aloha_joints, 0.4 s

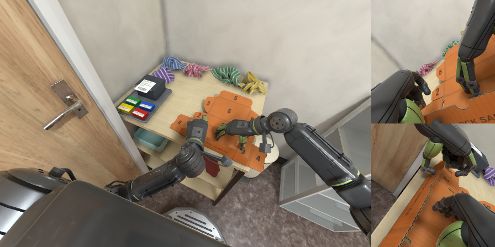R joints 51 32 -59 98 76 -67 -30, 449 -40 816, 1 1 -100, 15 99 2, 95, tips 15 -7 124, 21 100 125, 3 106 125, -12 101 121, -28 99 105. L joints 7 13 -46 127 -41 -81 49, 439 86 848, 52 10 -85, -84 -12 -52, 28, tips 16 -17 107, 16 -77 108, 6 -44 74, -10 -40 66, -21 -39 59. Torso joints 372. Base. Camera 89 26 1335, 59 22 -78, 35 -94 0
[0.130, 0.230, -0.797, 2.214, -0.708, -1.407, 0.862, 0.30, 0.016, -0.017, 0.107, 0.016, -0.077, 0.108, 0.006, -0.044, 0.074, -0.010, -0.040, 0.066, -0.021, -0.039, 0.059, 0.895, 0.557, -1.033, 1.708, 1.330, -1.169, -0.520, 0.99, 0.015, -0.007, 0.124, 0.021, 0.100, 0.125, 0.003, 0.106, 0.125, -0.012, 0.101, 0.121, -0.028, 0.099, 0.105, 0.372, 0.000, 0.000, 0.000]

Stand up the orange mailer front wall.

[0.172, 0.227, -0.785, 2.135, -0.681, -1.370, 0.895, 0.27, 0.017, -0.019, 0.105, 0.016, -0.077, 0.107, 0.006, -0.044, 0.074, -0.010, -0.040, 0.066, -0.021, -0.039, 0.059, 0.878, 0.553, -1.046, 1.686, 1.329, -1.164, -0.539, 0.81, 0.015, 0.010, 0.127, 0.021, 0.091, 0.127, 0.004, 0.099, 0.126, -0.013, 0.102, 0.121, -0.027, 0.101, 0.104, 0.372, 0.000, 0.000, 0.000]
